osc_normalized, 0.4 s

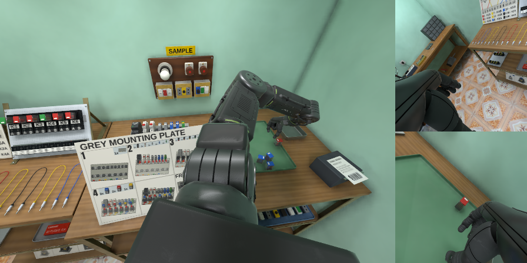R -136 -693 890, 4 11 -99, 48 -87 -7, 21, tips 13 16 104, 13 63 105, 6 37 63, -8 34 56, -18 33 50. L 506 257 1161, 0 0 -100, -100 0 0, 81, tips 13 10 103, 18 -89 104, 3 -90 105, -11 -90 102, -24 -88 86. Base. Head -75 43. Camera 72 -81 1404, 19 -71 -68, -97 -26 0

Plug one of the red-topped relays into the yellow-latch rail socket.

[-0.207, -0.055, -0.095, -0.096, 0.045, -0.139, 0.47, 0.000, 0.000, 0.000, 0.000, 0.000, 0.000, 0.000, 0.000, 0.000, 0.000, 0.000, 0.000, 0.000, 0.000, 0.000, -0.002, 0.000, 0.001, 0.000, 0.000, 0.000, -1.00, 0.000, 0.000, 0.000, 0.000, 0.000, 0.000, 0.000, 0.000, 0.000, 0.000, 0.000, 0.000, 0.000, 0.000, 0.000, 0.000, 0.000, 0.000, 0.000, 0.000]
